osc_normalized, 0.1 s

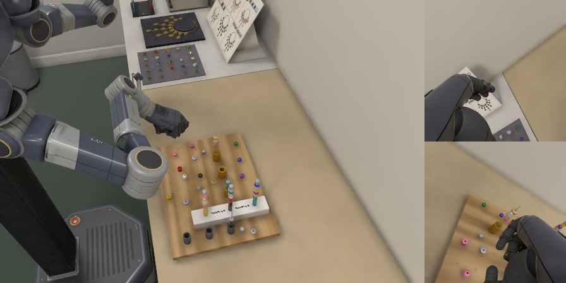R 436 -12 137, 5 4 -100, 98 -22 4, 14, tips 17 26 107, 17 68 108, 6 44 75, -10 40 66, -21 39 59. L 505 339 417, 0 0 -100, -100 0 0, 96, tips 15 12 123, 21 -106 124, 4 -106 125, -13 -107 122, -28 -104 102. Base. Camera 390 -814 974, 15 65 -74, 97 -23 -1

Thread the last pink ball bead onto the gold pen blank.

[0.002, 0.000, -0.070, -0.014, 0.004, 0.005, 0.69, 0.007, 0.024, 0.002, 0.001, 0.004, 0.007, 0.000, 0.000, 0.006, 0.000, -0.006, 0.013, 0.000, 0.000, 0.013, 0.000, 0.000, 0.000, 0.000, 0.000, 0.000, -1.00, 0.000, 0.000, 0.000, 0.000, 0.000, 0.000, 0.000, 0.000, 0.000, 0.000, 0.000, 0.000, 0.000, 0.000, 0.000, 0.000, 0.000, 0.000]
